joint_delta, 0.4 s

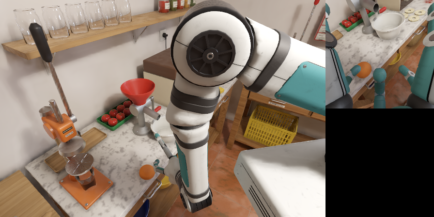R joints -70 63 125 -119 67 -15, 391 322 1013, 89 9 -45, -37 -43 -83, 114, tips 0 -118 127, 112 -36 129, 32 45 146, 12 -17 93, -52 -17 146. Torso joints 938. Camera -75 423 1607, 80 -12 -59, -16 -99 -1

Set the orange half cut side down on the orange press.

R445613407455558413501t500500500i500499500m500500500r500500500l500500500
